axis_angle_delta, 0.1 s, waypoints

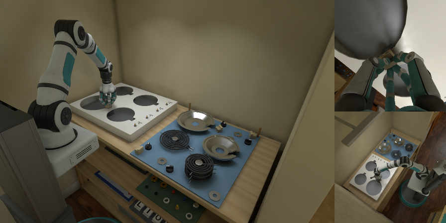R 578 265 103, -1 4 -100, -8 -100 -4, 9, tips 0 -14 147, 23 -8 146, 7 9 146, -7 9 146, -23 -7 146. Base. Camera -262 -688 761, 74 43 -51, 51 -86 2

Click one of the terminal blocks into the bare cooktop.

position: 0.0 0.0 -0.8; rotation: 0.54 -0.78 -0.31 0.1; gripper: 0.0; thumb: 0.0 1.6 -0.9; index: -2.2 0.3 -1.2; middle: -0.6 -1.5 -0.9; ring: 0.6 -1.5 -0.9; little: 2.1 0.3 -1.2
base: -0.1 0.0 0.0
